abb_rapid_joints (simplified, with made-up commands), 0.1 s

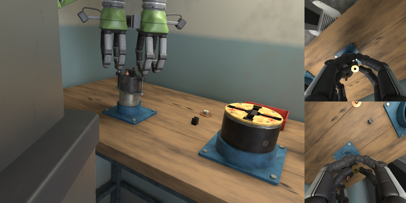R joints -12 -30 80 54 132 132 -61, 446 -121 145, -1 0 -100, -91 -41 0, 0, tips 18 -6 144, 18 6 143, -18 16 146, -18 -16 146. L joints -28 4 37 72 60 -148 -67, 472 -13 144, 0 0 -100, 91 41 0, 0, tips 18 8 144, 18 -3 143, -18 -16 146, -18 16 147. Torso joints 776. Camera -175 -173 274, 94 6 -34, 9 -99 7
T_ROB_R: MoveAbsJ [-11.8,-30.0,80.4,54.0,132.0,131.8,-60.5], v10, fine, tool0;
T_ROB_R: g_MoveTo 0.0;
T_ROB_R: Set_thumb [18.4,-6.4,143.7];
T_ROB_R: Set_index [18.4,5.5,142.7];
T_ROB_R: Set_middle [-18.4,15.8,145.9];
T_ROB_R: Set_ring [-18.4,-16.1,145.8];
T_ROB_L: MoveAbsJ [-28.4,3.7,36.9,72.4,60.2,-148.3,-67.3], v10, fine, tool0;
T_ROB_L: g_MoveTo 0.0;
T_ROB_L: Set_thumb [18.4,7.8,143.9];
T_ROB_L: Set_index [18.4,-3.4,142.7];
T_ROB_L: Set_middle [-18.4,-15.8,146.4];
T_ROB_L: Set_ring [-18.4,15.8,146.6];
Set_torso [775.9];

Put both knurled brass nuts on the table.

T_ROB_R: MoveAbsJ [-11.7,-30.0,80.5,53.9,131.8,132.0,-60.5], v20, fine, tool0;
T_ROB_R: g_MoveTo 7.6;
T_ROB_R: Set_thumb [18.4,-12.0,144.7];
T_ROB_R: Set_index [18.4,12.2,144.7];
T_ROB_R: Set_middle [-18.4,11.8,144.9];
T_ROB_R: Set_ring [-18.4,-12.7,144.8];
T_ROB_L: MoveAbsJ [-28.4,3.8,37.1,72.2,60.4,-148.6,-67.2], v20, fine, tool0;
T_ROB_L: g_MoveTo 4.6;
T_ROB_L: Set_thumb [18.4,12.7,144.9];
T_ROB_L: Set_index [18.4,-9.4,144.7];
T_ROB_L: Set_middle [-18.4,-10.8,144.4];
T_ROB_L: Set_ring [-18.4,9.8,144.6];
